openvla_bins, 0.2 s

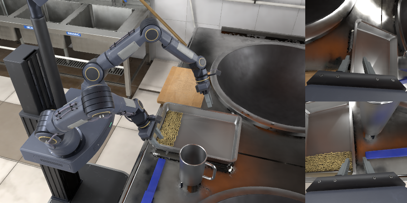R 30 181 1397, 50 68 53, -29 71 -64, 40. L 300 11 1595, 32 93 17, -27 27 -92, 40. Camera 1142, -2 -76 -65

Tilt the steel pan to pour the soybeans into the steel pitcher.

131 129 131 128 129 129 93 131 130 131 128 128 128 93
